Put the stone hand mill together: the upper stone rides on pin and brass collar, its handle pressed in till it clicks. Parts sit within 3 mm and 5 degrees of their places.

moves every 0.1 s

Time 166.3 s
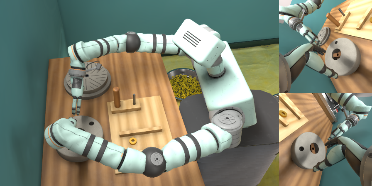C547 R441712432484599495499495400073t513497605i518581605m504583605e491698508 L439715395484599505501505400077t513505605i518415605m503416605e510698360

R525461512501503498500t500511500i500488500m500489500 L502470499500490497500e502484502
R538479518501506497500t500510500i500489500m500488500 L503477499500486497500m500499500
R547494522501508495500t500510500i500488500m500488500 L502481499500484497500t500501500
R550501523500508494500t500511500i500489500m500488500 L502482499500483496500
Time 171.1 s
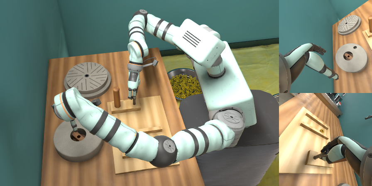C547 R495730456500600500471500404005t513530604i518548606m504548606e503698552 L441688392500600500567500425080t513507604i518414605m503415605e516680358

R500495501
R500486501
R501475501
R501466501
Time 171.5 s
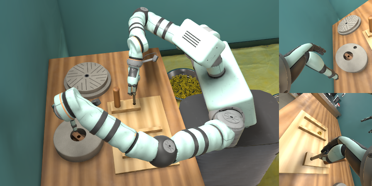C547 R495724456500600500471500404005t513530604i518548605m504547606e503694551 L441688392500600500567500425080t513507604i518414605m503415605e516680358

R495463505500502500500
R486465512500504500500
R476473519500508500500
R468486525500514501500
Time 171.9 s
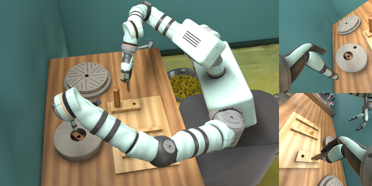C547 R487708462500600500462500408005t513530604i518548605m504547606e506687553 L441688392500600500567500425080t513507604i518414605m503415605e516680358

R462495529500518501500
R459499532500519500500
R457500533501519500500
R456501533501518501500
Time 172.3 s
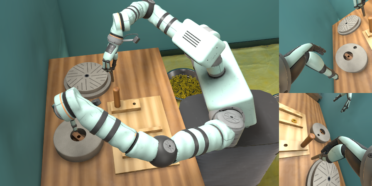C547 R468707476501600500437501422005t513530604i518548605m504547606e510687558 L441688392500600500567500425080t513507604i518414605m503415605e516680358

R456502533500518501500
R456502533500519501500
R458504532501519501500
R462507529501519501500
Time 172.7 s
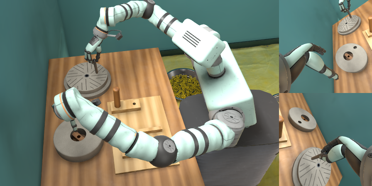C547 R449708489501600500418501442005t513530604i518548605m504547606e511688559 L441688392500600500567500425080t513507604i518414605m503415605e516680358

R466513525501515501500
R472521521500508501500
R480524516500503501500
R488520511
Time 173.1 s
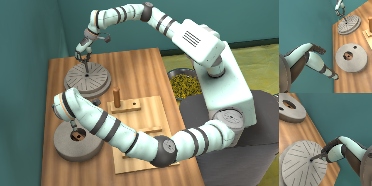C547 R438716497501600500413501452005t513530604i518548605m504547606e509692559 L441688392500600500567500425080t513507604i518414605m503415605e516680358

R494513506
R498507502
R500504501
hold
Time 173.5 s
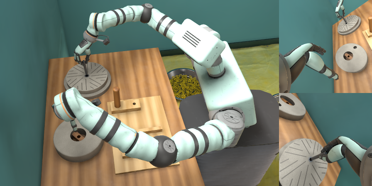C547 R437719498500600500413500452005t513530604i518547605m504547606e509694559 L441688392500600500567500425080t513507604i518414605m503415605e516680358

hold
hold
R501501501500500501500
R502503501500500502500
R503505501500500503500
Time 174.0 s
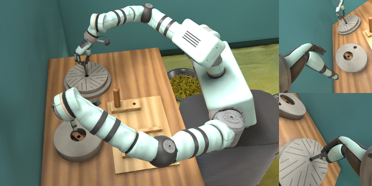C547 R437720498499600500413499452005t513530604i518547605m504547606e509694559 L441688392500600500567500425080t513507604i518414605m503415605e516680358

R502506501
R501505501500500501500
R501506501
R501506501
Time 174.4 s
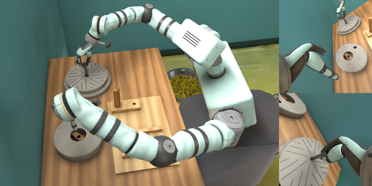C547 R437722498497600501413498452005t513530604i518547605m504547606e510695560 L441688392500600500567500425080t513507604i518414605m503415605e516680358

R501506501
R501505501
R501505501
R501506501
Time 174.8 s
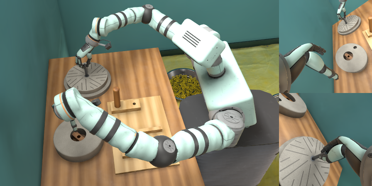C547 R437725498497600501413497452005t513530604i518547605m504547606e510696561 L441688392500600500567500425080t513507604i518414605m503415605e516680358

R501506501
R501506501
R501506501
R501505501
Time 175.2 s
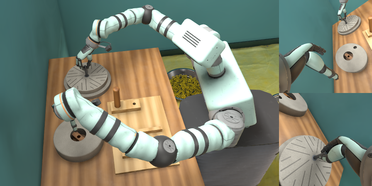C547 R437727498497600501413498452005t513530604i518547605m504547606e510697561 L441688392500600500567500425080t513507604i518414605m503415605e516680358

R501505501
R501506501
R501506501
R501504501
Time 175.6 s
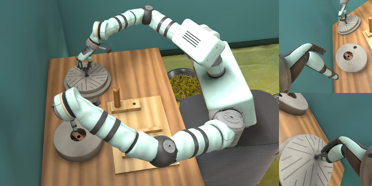C547 R437729498497600501413498452005t513530604i518547605m504547606e510698561 L441688392500600500567500425080t513507604i518414605m503415605e516680358

hold
hold
R500501501t500504499i500498499m500498499
Rt500499500i500499500m500499500
Ri500501500m500501500
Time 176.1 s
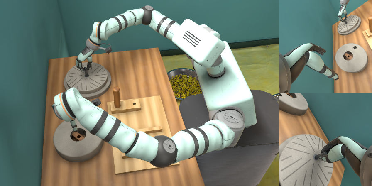C547 R437729498497600501413498452006t513529604i518548605m504547606e510698561 L441688392500600500567500425080t513507604i518414605m503415605e516680358

R501501501t500498500i500502500m500502500
Rt500498500i500503500m500503500
Rt500497500i500503500m500504500
Rt500494500i500507500m500508500
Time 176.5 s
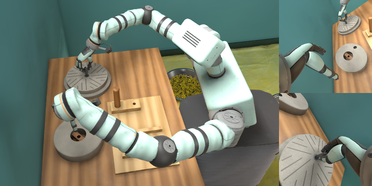C547 R437730498497600501413498452012t513526605i518551605m504551606e510698561 L441688392500600500567500425080t513507604i518414605m503415605e516680358

Rt500495500
Rt500497500
hold
hold
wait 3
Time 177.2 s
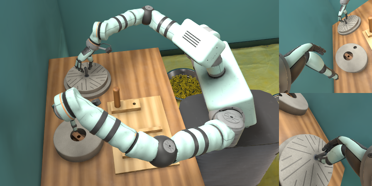C547 R437730498497600501413498452022t513522605i518556605m503557606e510698561 L441688392500600500567500425080t513507604i518414605m503415605e516680358

R501491501
R501481501
R501473501
R501466500t500498500i500502500m500502499
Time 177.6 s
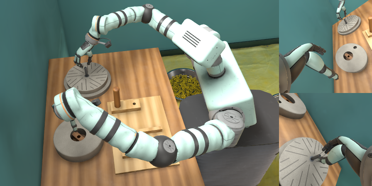C547 R437722498497600500413497452022t513522605i518556605m503557606e510695561 L441688392500600500567500425080t513507604i518414605m503415605e516680358

R504460495t500492500i500508500m500507499
R509459488t500488500i500512500m500511500
R517471476500502500500
R524486464500503500500m500506500e495481486
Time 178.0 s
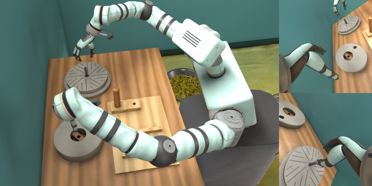C547 R443706490497600501412498453043t513512605i518568605m503567605e508688556 L441688392500600500567500425080t513507604i518414605m503415605e516680358

R528495459500503500500e494484485
R529499458500503500500
R529501458500502499500
R528501457500502499500
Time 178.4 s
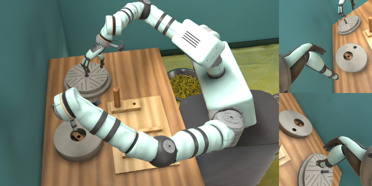C547 R455705471497600501410498457046t513510605i518569605m503569605e505682549 L441688392500600500567500425080t513507604i518414605m503415605e516680358

R529501457499502499500
R529501458499502499500
R528500458499503500500
R528500458499503500500
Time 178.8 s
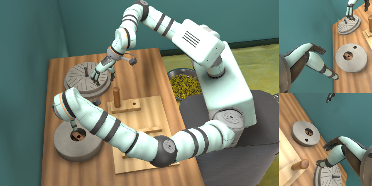C547 R466705454498600501408498460046t513510605i518569605m503569605e501676536 L441688392500600500567500425080t513507604i518414605m503415605e516680358

R529501458500502499500
R529501458500502499500
R528500458499503500500
R529501458499503500500
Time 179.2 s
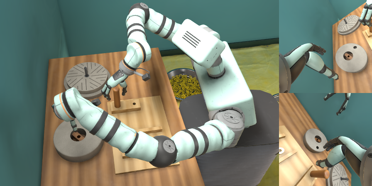C547 R478705434499600501407499464046t513510605i518569605m503569605e501668518 L441688392500600500567500425080t513507604i518414605m503415605e516680358

R529504458499502500500
R528510459499502500500
R525520463499503499500
R521529469
